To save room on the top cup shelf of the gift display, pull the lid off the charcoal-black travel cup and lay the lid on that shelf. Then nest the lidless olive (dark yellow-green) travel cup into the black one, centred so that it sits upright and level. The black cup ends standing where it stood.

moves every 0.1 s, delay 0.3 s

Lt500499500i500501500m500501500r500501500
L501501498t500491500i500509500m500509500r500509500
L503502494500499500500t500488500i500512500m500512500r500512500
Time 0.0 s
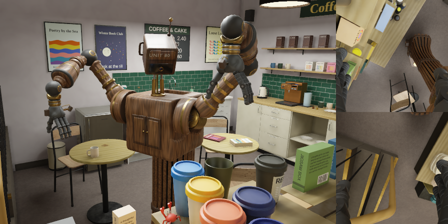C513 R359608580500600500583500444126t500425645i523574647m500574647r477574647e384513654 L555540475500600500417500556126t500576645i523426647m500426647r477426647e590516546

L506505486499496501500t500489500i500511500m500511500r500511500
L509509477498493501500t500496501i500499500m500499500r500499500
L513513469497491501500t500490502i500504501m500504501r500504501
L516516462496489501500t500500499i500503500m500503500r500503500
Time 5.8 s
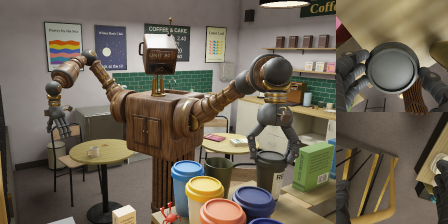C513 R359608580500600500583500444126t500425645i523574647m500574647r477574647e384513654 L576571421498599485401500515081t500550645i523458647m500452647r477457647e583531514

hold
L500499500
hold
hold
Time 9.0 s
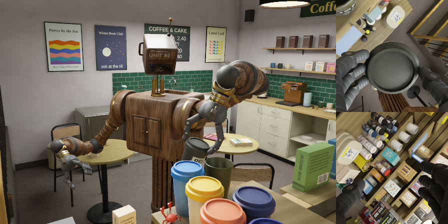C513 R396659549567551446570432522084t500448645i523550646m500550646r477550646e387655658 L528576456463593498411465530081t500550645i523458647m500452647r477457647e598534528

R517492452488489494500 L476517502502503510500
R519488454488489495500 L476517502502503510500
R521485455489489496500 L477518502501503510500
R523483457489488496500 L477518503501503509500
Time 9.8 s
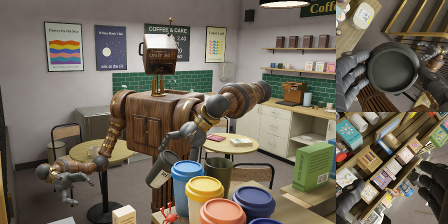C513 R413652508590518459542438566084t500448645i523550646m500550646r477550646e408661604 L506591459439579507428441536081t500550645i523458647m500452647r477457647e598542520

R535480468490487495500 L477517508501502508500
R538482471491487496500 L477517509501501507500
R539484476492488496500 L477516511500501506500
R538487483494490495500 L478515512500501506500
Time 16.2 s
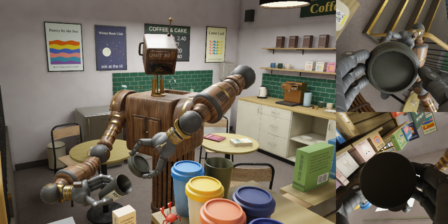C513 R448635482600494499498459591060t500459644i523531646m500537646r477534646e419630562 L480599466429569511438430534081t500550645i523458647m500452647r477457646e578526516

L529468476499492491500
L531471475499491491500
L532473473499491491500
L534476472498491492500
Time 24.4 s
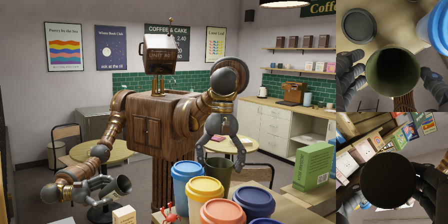C513 R448636481600494499498459591060t500459644i523531646m500537646r477533647e419630562 L540579423498599485401500515082t500551645i523452647m500451647r477453646e568522513

Lt500496500i500505500m500501500r500505500
Ri500485496m500487499 Lt500501500i500505500r500505500
Lt500501500i500505500m500499500r500505500
Li500505500r500505500
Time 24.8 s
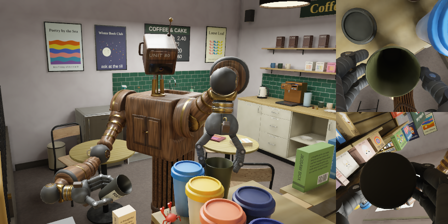C513 R448635482600494499498459591060t500459644i523531646m500537646r477533647e419630562 L540579423498599485401500515076t500549645i523458647m500456647r477459646e568522513

Li500505500r500505500
Lt500495500i500501500m500501500r500501500
Lt500488500i500503500m500505500r500503500
Lt500481499i500506499m500508500r500505499
Lt500481499i500509499m500509500r500508499
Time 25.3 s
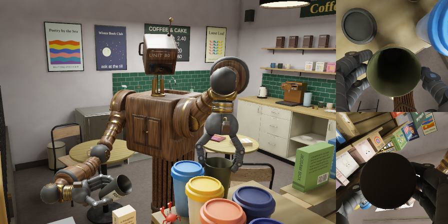C513 R448636482600494499498459591060t500459644i523531646m500537647r477533647e419630562 L540579423498599485401500515078t500551645i523463647m500455647r477465646e568522513

Lt500482498i500510498m500509499r500510498
Lt500482498i500511498m500510499
hold
Li500510499r500510499
hold
L500498501
L499494502
L496490504500500502500
L486489513501502507500
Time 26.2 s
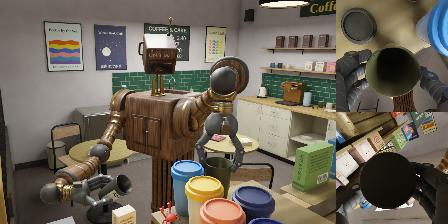C513 R448636481600494499498459591060t500459644i523531646m500537647r477533647e419630562 L540579423498599485401500515072t500547645i523462646m500457646r477464646e568522513

L476491523502504511500
L469495530503504514500
L464499534503505516500
L462504535503505517500
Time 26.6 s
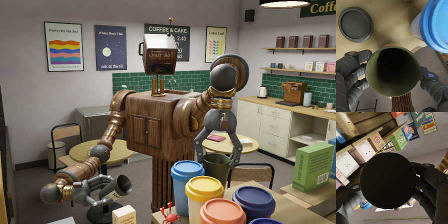C513 R448636481600494499498459591060t500459644i523531646m500537647r477533647e419630562 L538577424495599485401497515072t500547645i523462647m500457646r477464647e569521515

L462508535504505518500
L464515533505506518500
L467522531504506517500
L470530528504505517500
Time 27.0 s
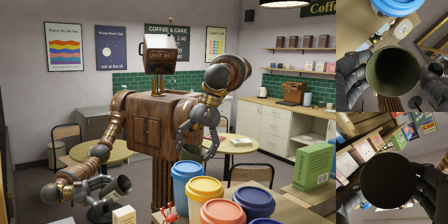C513 R448635482600494499498459591060t500459644i523531646m500537647r477533647e419630562 L521576439470595491406472522072t500547645i523462647m500457646r477464647e577520521

L472536526505505517500
L472537525504505517500
L471534524503505517500
L471529522503505515500
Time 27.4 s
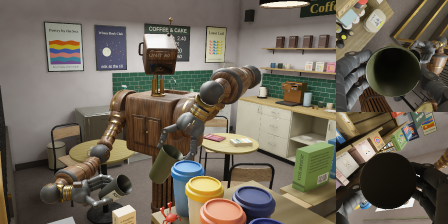C513 R448635482600494499498459591060t500459644i523531646m500537647r477533647e419630562 L506585454446584500419448527072t500547645i523462647m500457646r477464647e588529522

L473523519502504513500
R499499501 L480515513501503509500
L488509508501502505500
L495504503
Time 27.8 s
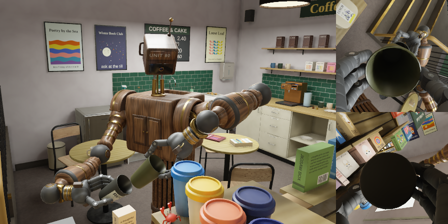C513 R449636481600495499499459591060t500459644i523531646m500537647r477533647e419630562 L494599463429570509435430529072t500547645i523462647m500457646r477464647e596545516

L499500501500500501500
hold
hold
L496503502
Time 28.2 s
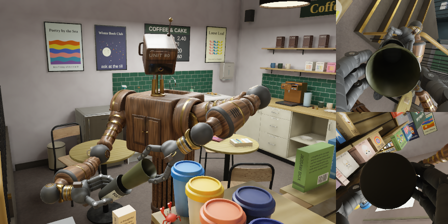C513 R448635481600494499498459591060t500459644i523531646m500537647r477533647e419630562 L486605468422561513444423530072t500547645i523462647m500457646r477464647e595546514

L491507504
L484513507
L478517508
L476519508
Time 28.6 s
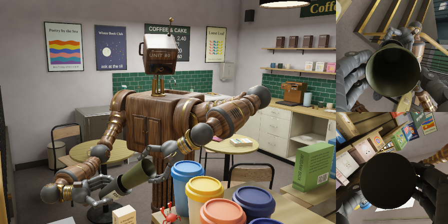C513 R448635481600495499498459591060t500459644i523531646m500537647r477533647e419630562 L486605468422561513445422530072t500547645i523462647m500457646r477464647e594546514

L477519509
L483515507
L489510505
L492507504
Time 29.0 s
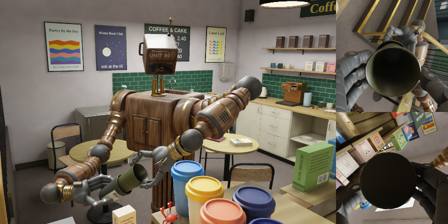C513 R448635481600495499498459591060t500459644i523531646m500537647r477533647e419630562 L479611471422561513444422530072t500547645i523462647m500457646r477464647e582535510

L494505503
hold
R502498500500500500500
hold
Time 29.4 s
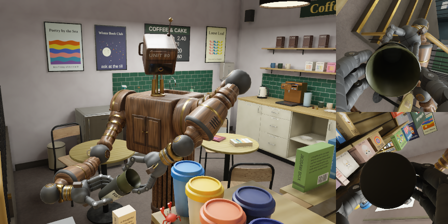C513 R448636481600494499498459591060t500459644i523531646m500537647r477533647e419630562 L471618474422561513444423530072t500547645i523462647m500457646r477464647e571530507

hold
L500501502t500487499i500508499m500507500r500507499
Lt500496500i500503500m500502500r500503500
Lt500501500i500499500m500499500r500499500
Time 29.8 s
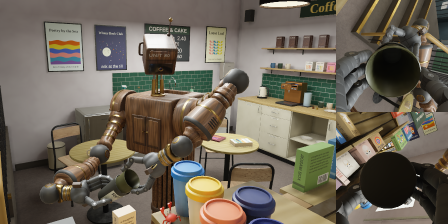C513 R448636482600495499499458591060t500459644i523531646m500537647r477533647e418630563 L470619474422561513444423530072t500547645i523462647m500457646r477464646e570530507

Lt500502500i500498500m500498500r500498500
Lt500503500i500497500m500497500r500497500
Lt500504500i500496500m500496500r500496500
Lt500505500i500489500m500494500r500487500
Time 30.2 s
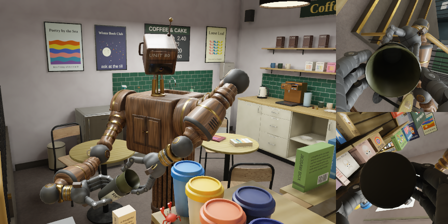C513 R448636482600495499499458591060t500459644i523531646m500537647r477533647e418630563 L470619474422561513444422530075t500548645i523461647m500456646r477463647e570530507

L500499500t500502500i500491500m500496500r500489500
hold
hold
L500500501t500502500i500497500m500497500r500496500
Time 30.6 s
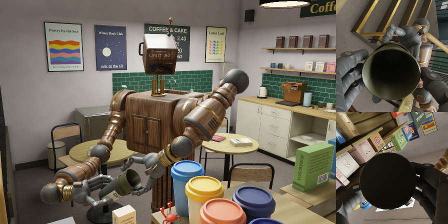C513 R448636481600495499499458591060t500459644i523531646m500537647r477533647e419630562 L470619474422561513444422530083t500552645i523454647m500451647r477455647e569530507

L497502502499501500500t500504500i500495500m500496500r500495500
L492505503498502501500i500496500
L487510505497503501500
L483513507496503501500
L485511506496502502500
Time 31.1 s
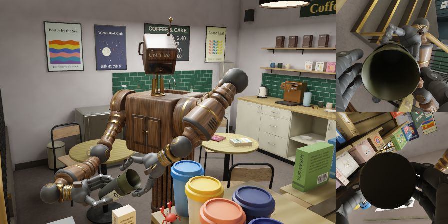C513 R449636481600495499499458591060t500459644i523531646m500537647r477533647e419630562 L470619474422561513445422530087t500553645i523449647m500448647r477448647e568529506

L490508503497502501500
L497503502498501501500
L500500501
hold
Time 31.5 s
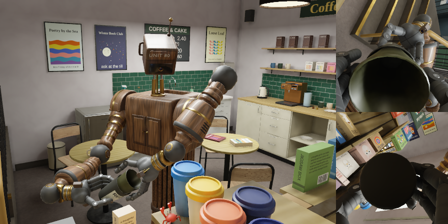C513 R448636481600495499499458591060t500459644i523531646m500537647r477533647e419630562 L464624476421560514447423536091t500555645i523446647m500446647r477446647e556526504

Lt500493500i500504500m500504500r500504500
Lt500492500i500505500m500505500r500505500
Lt500493500m500505500r500505500
Lt500498500i500505500m500505500r500505500
